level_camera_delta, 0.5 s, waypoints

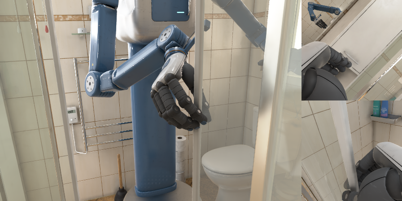R 114 184 498, 47 75 -47, -70 -1 -72, 4, tips 23 56 176, 30 80 178, 6 84 177, -17 78 173, -39 81 155. L 451 86 759, -86 5 -51, -49 20 85, 136, tips 21 15 175, 30 -148 177, 6 -149 178, -18 -150 173, -40 -147 146. Camera 1314, -1 27 96, 100 4 0

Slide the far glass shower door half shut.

R467498538500491500496t501528488i499484494m500493497r501496499l500500500 L500500500500500500500
